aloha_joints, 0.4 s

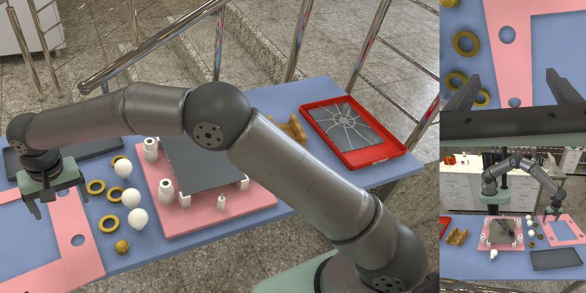R joints -47 53 6 65 -6 63 48, 461 510 955, 0 0 -100, -9 100 0, 92. Torso joints 559. Base. Camera -72 414 1626, 62 -34 -71, -41 -91 8
[-0.821, 0.920, 0.112, 1.131, -0.098, 1.098, 0.845, 0.84, 0.559, 0.000, 0.000, 0.000]

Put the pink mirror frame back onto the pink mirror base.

[-0.821, 0.925, 0.111, 1.142, -0.100, 1.079, 0.844, 0.84, 0.559, 0.000, 0.000, 0.000]
